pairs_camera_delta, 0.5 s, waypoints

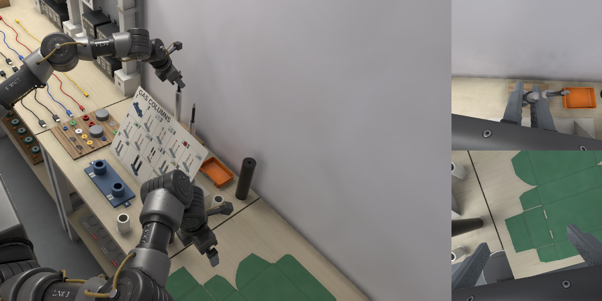R -63 241 1051, 8 57 81, 58 63 -51, 110. L -171 -255 1550, 38 39 84, 52 66 -54, 12. Camera 1255, 13 -69 -72

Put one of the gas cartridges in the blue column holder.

R: position x=-1 y=+0 z=-2 rotation rx=+0.1 ry=+0.0 rz=+0.0 | L: position x=-44 y=-79 z=-162 rotation rx=-2.7 ry=+15.7 rz=+15.9 grip=-11
